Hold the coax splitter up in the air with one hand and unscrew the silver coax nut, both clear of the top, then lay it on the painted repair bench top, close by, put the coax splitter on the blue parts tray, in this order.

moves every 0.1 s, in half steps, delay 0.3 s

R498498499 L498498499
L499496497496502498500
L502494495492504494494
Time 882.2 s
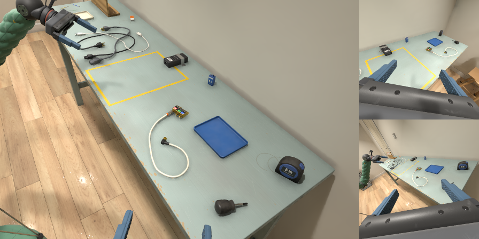C543 R500593295509532594599510487110e421671208 L421606471589541480474510404110e274661487

R497498501 L511488485477512488500
R498500505498498499497 L521482477460520478494
R500504520496496498500 L529476473443526471500
R504508535493494495493 L529470473431530468494e589600408
R505514553490490493500 L528466475422530468500e603604390
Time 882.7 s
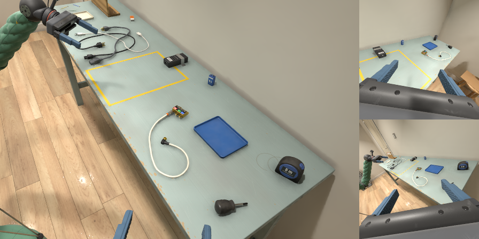C543 R499593296509532594599510487110e421671208 L423604468590532469468499405098e276665485

R506520566486488492495 L525464483419528471494e608596379
R507524578484486491500 L522466490416524476500e602582377
R507526588482484492495 L519468495415522480495e598572371
R506528595482482492500 L522474501413522484500e590560369
R509528594483480490496 L524476506414520486493
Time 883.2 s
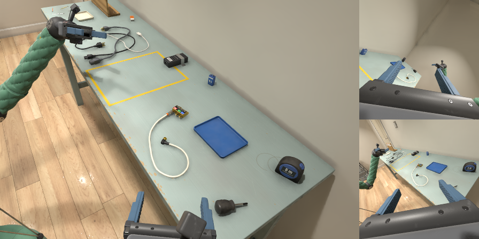C543 R501598309503541591600504495098e428668212 L431596463579476444440454435086e298690459

R508528595483480490500e554480565 L527480508413518490500
R509526594484480491495e552482571 L529486508413516494494
R508526595484480491500e548480574 L533492506415514500500
R506526596484480491495e548478576 L538498504419512506495
R506526595484480491500e545476577 L537502501429510508500
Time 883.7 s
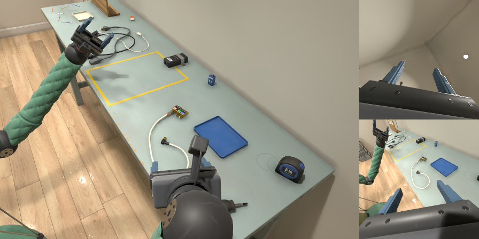C543 R505607335491556583599496514084e442662225 L438590464565429472426433498068e320705425

R508526595484478493495e543476582 L537504495439510510495
R508526595485478494500e541472586 L540506489446510513500
R508528595485478494495e536472586 L539510486452508514494
R509528594485478494500e533470589 L539512480455506517500e475458627
R509528594487478494495e533462584 L543514471455506524494
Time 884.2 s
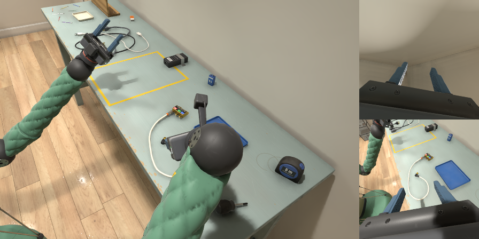C543 R508615362479568570593493535074e455656245 L450591463569429515433445550058e321708416

R508528595487478494500e534454581 L548516466452504529500
R509528594487478494496e534448581 L547518462452502534494
R510528592487476494500e530444585 L548518456455498537500
R509528589488478497497e524444589 L544516454458496541494
R506532586490480498500e517450586 L541514451459492543500
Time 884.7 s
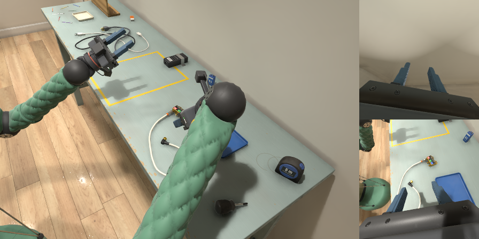C543 R511624388468578554583495556060e464646267 L462595456582458538446462575040e317697446

R503538573493486497500 L536514453462488542494
R500542564497490497500 L533510449463484545500
R499544548499494497500 L528510451469478545495
R495540537498496499500 L523506449471472546500
R493534525 L519504452474468545500
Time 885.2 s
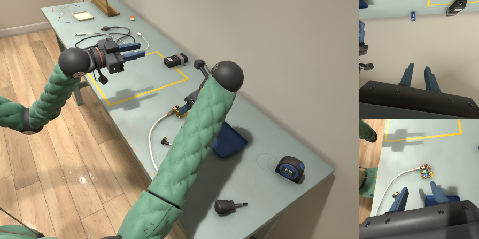C543 R513635412461583539571500571057e470633289 L474601444585508552452474584028e345690446

R495524517 L512500462480474535500
R496512509 L503498477488484521500
R496502505 L498498490493490510500
L498498499
hold
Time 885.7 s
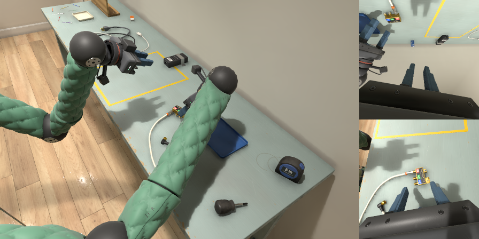C543 R513645420460584538569500572057e468634297 L480603432561548563443473577023e379679427

hold
hold
L498496499
R497496501
R496494500 L496494500e499498508
R496492500 L494494499
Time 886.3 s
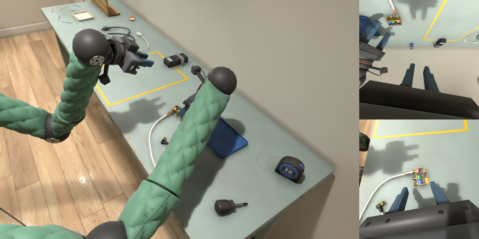C543 R512645420460584538569500572057e468634297 L480603432558551563441473576023e383677425

hold
hold
hold
R496500500
R494506504500500500496
R490516509
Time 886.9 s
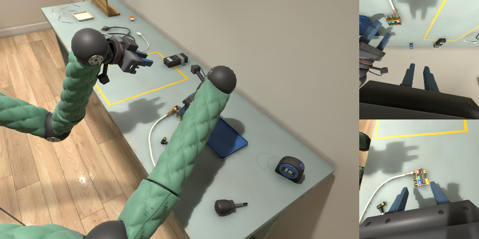C543 R512645420460584538569500572057e468634297 L480602432558551563441473576023e383677426

R485524513501500498493
R485530515
R485530515
R487520510
R492508503
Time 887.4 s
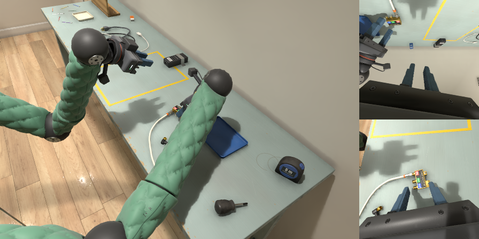C543 R510649423461584538569499572050e467636298 L480602432558551563441473576023e383677426

R497500501500500500500
L498496499
hold
R498496499500500500460
R498496499500500500460
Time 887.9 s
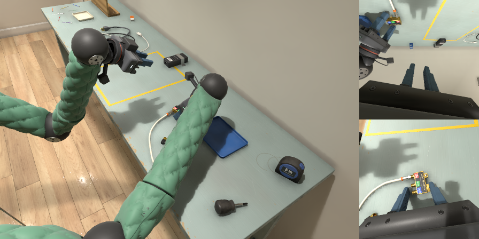C543 R508654425461584538569500572050e466638299 L480602432558551563441473576023e383677426

R498496499500500500460
R498496499500500500462
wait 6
R499496497
hold
R499496497
hold
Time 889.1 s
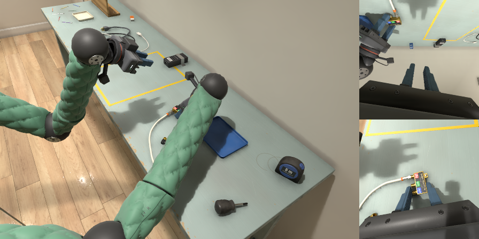C543 R508654425460584538569500572037e466638299 L480602432558551563441473576023e383677426

hold
R498494499
R498490499
R498476499502500501500
R498462499503500503500e499492517
R502450496511502514500 L503496497
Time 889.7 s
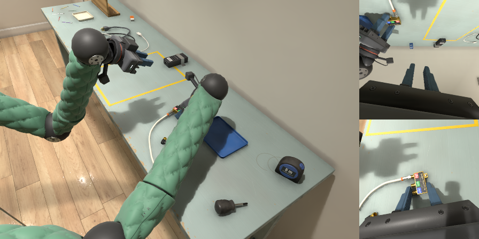C543 R508653424460584538569500572037e466638299 L480602432558551563441473576023e383677426

R505444493520506524500 L513498490
R513442490529510534500 L538498473
R514442489535510544500 L562498458
R515442487540512548500 L583500445
R514444489540512548500 L588504445
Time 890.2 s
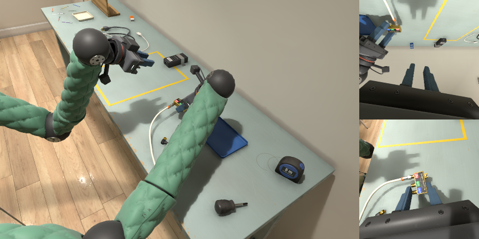C543 R509643424454576546571501571037e466638299 L481602431558551563441473576023e384676425

R510452491536510542500e470540524 L572514460501502498500
R506460496529508534500 L550526481
R501474498517506521500 L527538503
R498484499509502510500 L511540514e481516509
R497492501 L501526513
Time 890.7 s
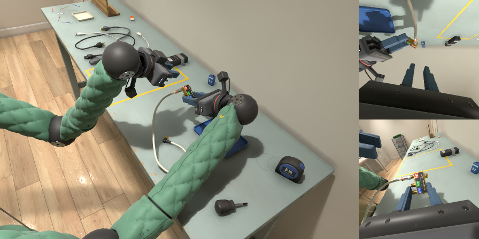C543 R514629420437532571576508565037e460648300 L502605418558551564441472576023e394671415

L497512507
hold
R497496501500502500500 L497498501
hold
hold
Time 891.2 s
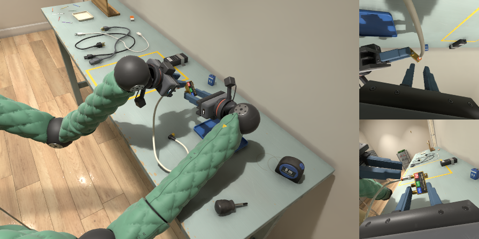C543 R515625420436519574576510564037e458651301 L506613419558551563441473576023e391674415

hold
hold
R497496503 L497498503
hold
hold
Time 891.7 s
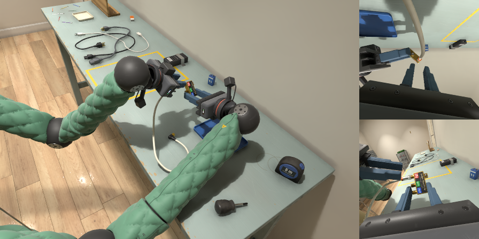C543 R515625420436519575577510563037e457652300 L506613420558551563441473576023e391674415

L497496501
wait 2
R496498500 L497498501
L498502504498500499497
L498512505
L499520506496498498500
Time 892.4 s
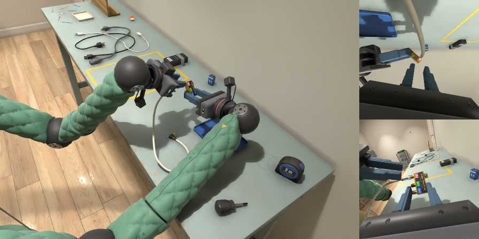C543 R515625420436519575577510563037e457652301 L506613420558551563441473576023e391674415

L500522509
L500518509499500497500
R497496501 L499510506
L498504504
L499498502
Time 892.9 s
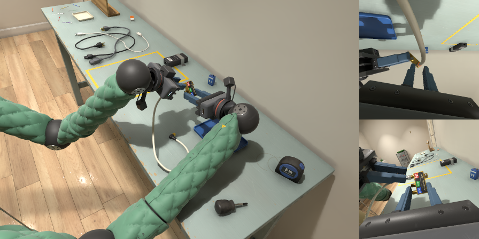C543 R515626420436519575577510563037e457652301 L507618421558552563440475576020e389676415

hold
L498496499498500499494
hold
L497496501500500500500
L497496501500500500495
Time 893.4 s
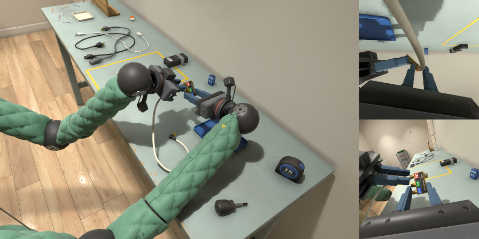C543 R515625420436519575577510563037e457652301 L507620422559551563440475576020e388677415

hold
L497496501500500500497
hold
L497496503500500500497
hold
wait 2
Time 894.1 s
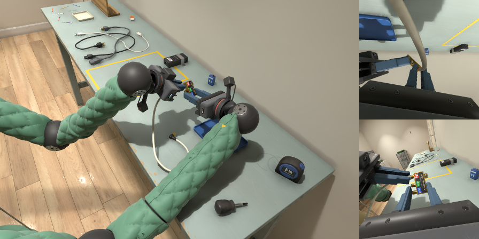C543 R514625420436519575577511563037e457652301 L507620422559552562441476577010e388677415

L497496501490498489500
L498496499475496478500
L498496499455492463500
L498496499439490449500e476536421
L498496499434490442500
L497496501435490445500
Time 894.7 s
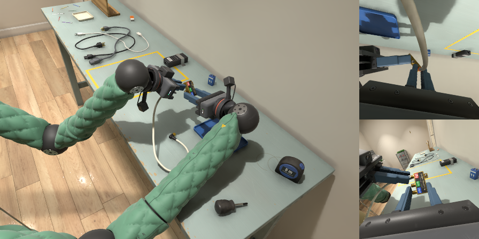C543 R515625420436519575577511563037e457652301 L507620422564553556438493578010e387679411

L497498501449492458500e477524444
L497498501466494472500e479516504
L498498504485496485500
Le496502514
hold
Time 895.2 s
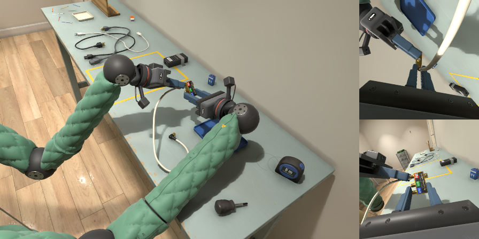C543 R515626420436519575577511563037e457652301 L507620421583544533445560557010e379688390

hold
L497496501
hold
hold
Le501498512
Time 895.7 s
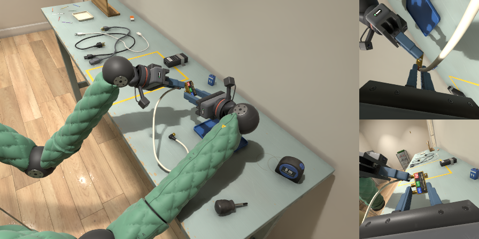C543 R515626420436519575577511563037e457652301 L508620422585542533447565555010e377689392

Le498496540
Le494494567
L497496501498500499500e494492578
Le496490579
L497498501500500500500e495486576
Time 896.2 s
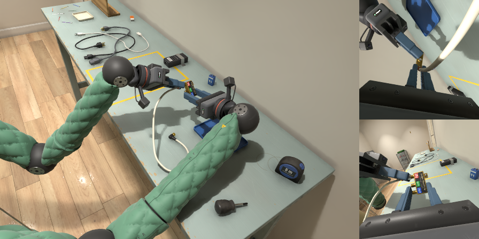C543 R515625420436519575577511563037e457652301 L508620422584542533447565555010e377689396

Le494482578
L497496501e496480575
Le496478573
Le496474573
R498496499 Le497470571
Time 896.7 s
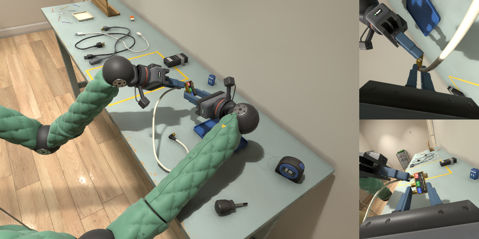C543 R515626420436519575577511563037e457652301 L508620422585542533447565554010e375686417

Le497468571
Le497466566
Le498464565
Le499462563
Le499460561
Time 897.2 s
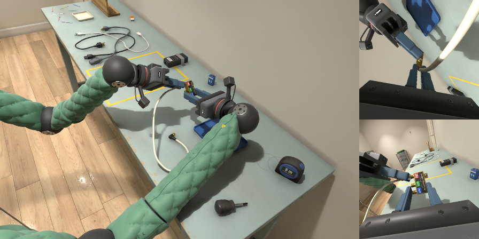C543 R515626420436519575577511563037e457652301 L508620422585542533447565554010e373679437

L498496499493500495500e495476537
L498496499484498486500e488508501
L497496497467496475500
L499496497451492459500e463568436
L499496497437490448500
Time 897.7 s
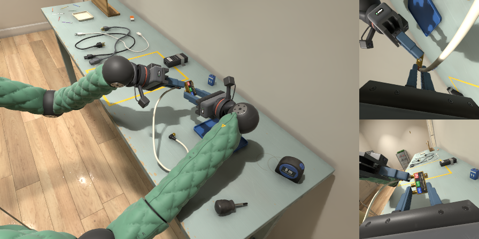C543 R515625421436519575577511563037e457652301 L507620422586541531449568552010e372670453

L499494497430490441500
L498494499425490436500e457588344
L496496498426490439500e466572334
L496496500429488443500e476548365
L496496500431488443500e484530392
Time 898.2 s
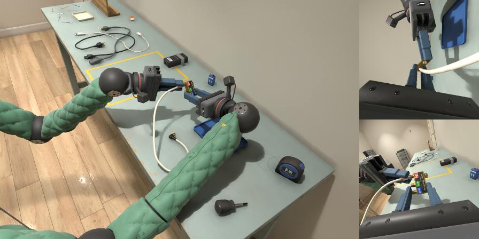C543 R515625420436520574577510563037e458651300 L508619422596514522485599502010e361689433

L497494501441492450500e496518391
L496496500459494464500
R498496499502500501500 L496496500473496477500e510500408
L496496500489498491500
hold
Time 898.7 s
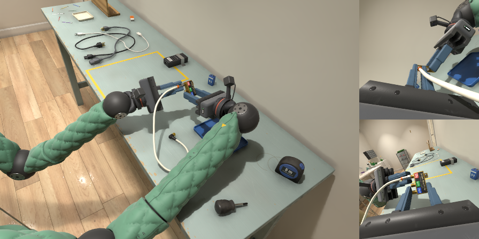C543 R514625421436519574577510563037e458651301 L508619422593481532534576446010e354701397

hold
hold
hold
L496496500500500500507
hold
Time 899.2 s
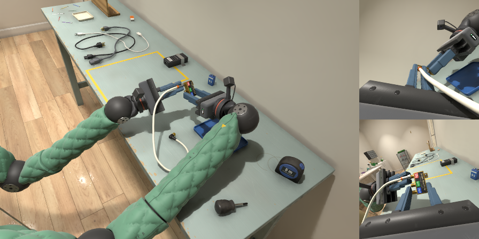C543 R514626420436519574577510563037e457652301 L507619422591478535540569440010e355702385

hold
R497496501
L499496502505500504500
L499498502516502514500e504498541
L499498502533504525500e504494580
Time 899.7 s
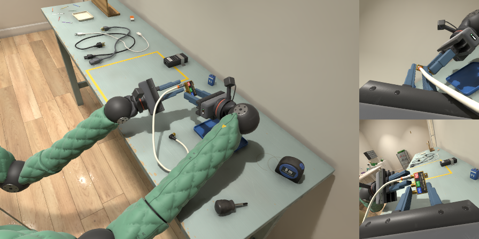C543 R515626420436519575577510563037e457652301 L507619421591478535540569440017e355702384

L498498499551508542500e509486613
L497498501564510554500e520476607
L498498499572510560500e531466603
L499496497575510564500
L499496497581512569500
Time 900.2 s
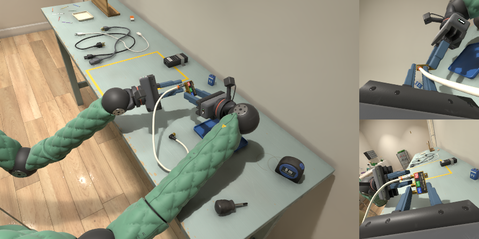C543 R515626420436519575577510563037e457652301 L507619422596492527518592464017e355701400

L497498501583512569500
L497498503584512572500e566388638
L497496501585512575500
L497496501586512573500e575380588
L498496499588512574500
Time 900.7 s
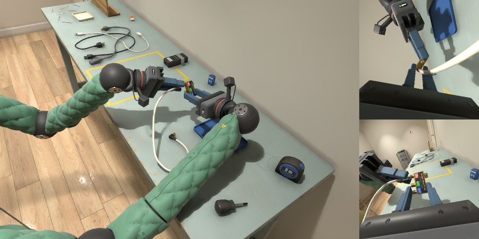C543 R515626421436519575577510563037e457652301 L508620421590533528459583538017e366685436

L497496501585512575500e573380552
L496496498580510570500
L496494500576510566500e556396527
L496494500568508558500
L497494501552506545500
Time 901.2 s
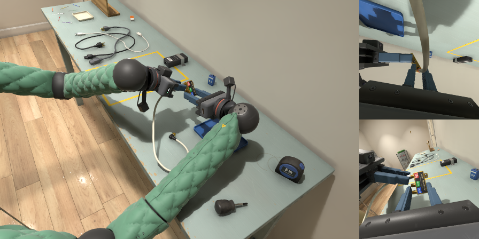C543 R515626421436519575577510563037e457652301 L507620422563552558438490578017e385652460

L498498499533504530497
L499496497515502515496
L499496497505502504500
L498496499500502500497
hold
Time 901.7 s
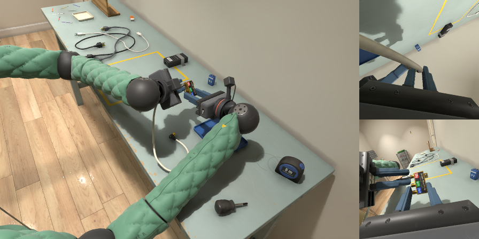C543 R515626420436519575577510563037e457652301 L507620423547541578459431560016e396630466

L498496499500500500497
hold
hold
Le503496499
Le504484506
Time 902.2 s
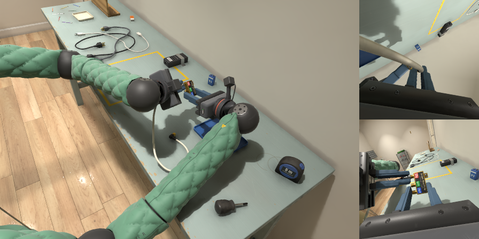C543 R515625420436519575577510563037e457652301 L507620422547541578461430560010e396629466

Le507472510
Le508464512
L498496499497498497500e505474509
L496496498488498488500e495516496
L496496498475496478500
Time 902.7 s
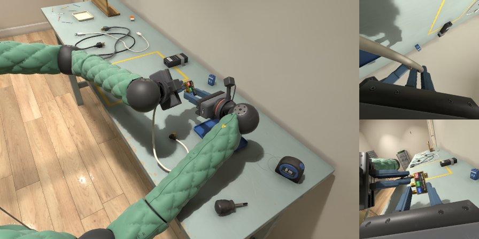C543 R515625420436518575577510563037e457652301 L507620422547541578461430560010e396625467

L498498499455494463500
L498498499437492448500
L496498498425490436500e449602482
L497496497416488428500
L499496497416488428500e433620464
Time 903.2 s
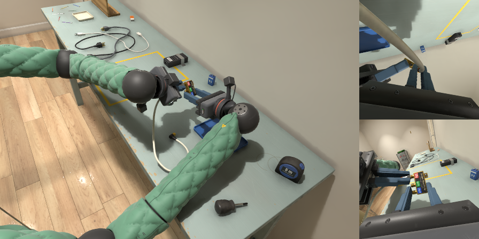C543 R514625420436519575577510563037e457652301 L507620422554549568446459573010e393630468

L499496497413486429500
L498494499413486429500e426624435
L496494498412488426500
L496494498414486427500e428624390
L496496498416486428500
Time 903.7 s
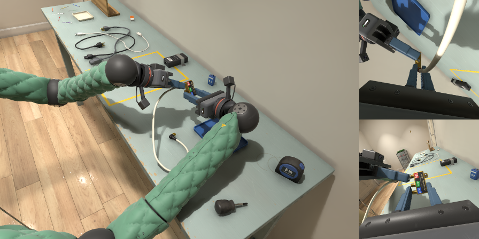C543 R514625421436519574577510563037e457652301 L508620421582546535443557559010e377661460

L496496500422488433500e451602343
R502496496 L496498500430488441500
L496496500435490445500e480558323
L495498502436490448500e486536348
L494498504440490452500e493520372
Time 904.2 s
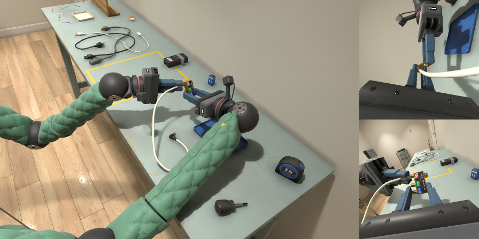C543 R514626421436520574577510564037e458651301 L508619421597507523496599489010e359692428

L494500504453492462500e501508393
R501496498 L493500501467494475500e505502424
L495498502483496488500
hold
hold
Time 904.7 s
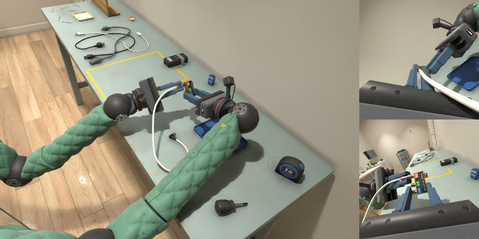C543 R514626420436519574577510563037e458651301 L508619421592480534537573443010e355702390

R498494499 L495498502500500500500
hold
L496498500
hold
hold
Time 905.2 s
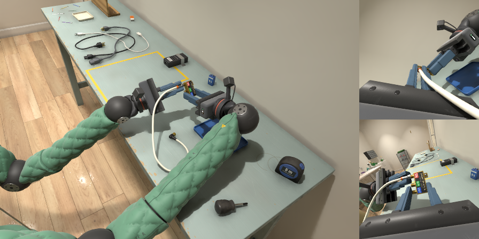C543 R514626420436519575577510563037e457652301 L508619421591478535540569440010e355702385

L495498502500500500507
hold
hold
hold
hold
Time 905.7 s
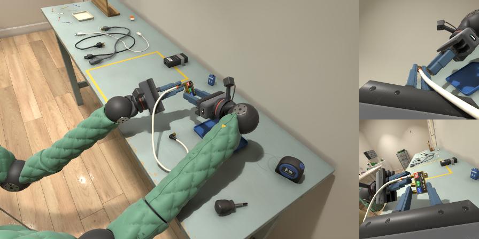C543 R514626420436519575577510563037e457652301 L507619421591478535540569440017e355702385

L498498499508500506500e505496513
L500498500520502515500e504496545
L499496502536504531500e505492594
L499498502556508547500e512484621
L499498502567510556500e524476600
L498496499573510563500e534462611
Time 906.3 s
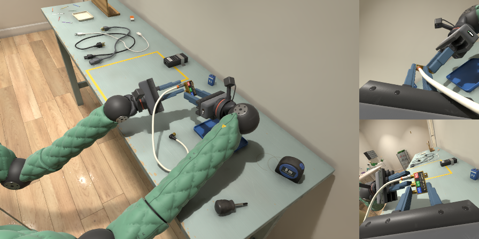C543 R515625420436519575577510563037e457652301 L507619421592481533536575445017e355702389

L497496497578512565500
L498498499581512569500
L497498503584512572500
L497498501584512572500e570386629
R499496497 L497496501586512573500
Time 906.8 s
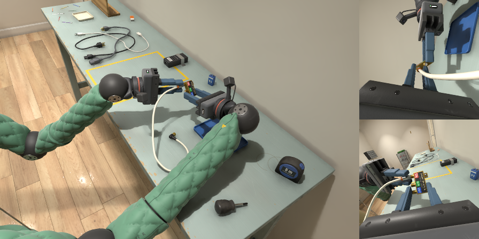C543 R515625420436519575577510563037e457652301 L508619421596514523485599503017e360693422

L497496501587512575500e577376584
L496496498585512575500
L496496500584510572500e569384546
L497496501582510571500
L497494501576510566500
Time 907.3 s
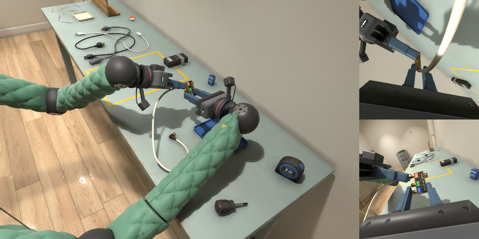C543 R515626420436519575577510563037e457652301 L507620422576549542438536570017e379663455

L498494499564508554500e541420516
R496496500 L498494499546506540500
L498496499526504525497
L496498498510502511496
R498496499 L498496499501500503497
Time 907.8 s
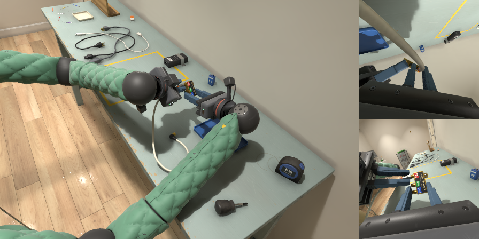C543 R515626420436519575577510563037e457652301 L507620422550544574452443567017e394634465

hold
L498498499500500500497
hold
hold
hold
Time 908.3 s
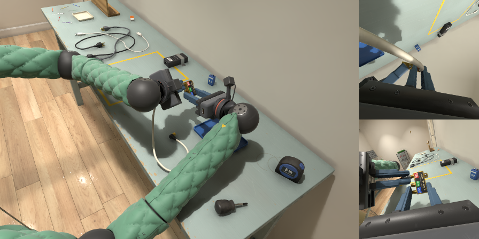C543 R514625420436519575577510563037e457652301 L507620422547541578460431560011e396630465

L496496498e502494501
Le505478509
L499496497e506468511
Le506466511
L498496499495500496500
